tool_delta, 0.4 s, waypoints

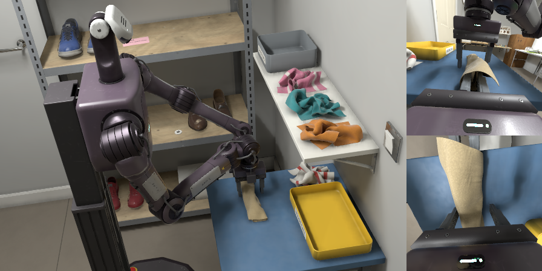R 68 1190 1332, 1 100 0, 99 -1 10, 72. L 56 1189 1402, 10 0 -100, -100 -1 -10, 13. Base. Camera 1207, -5 57 82, 100 9 0

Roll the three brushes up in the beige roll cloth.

R496501467 L500500500500500500497 B500500500
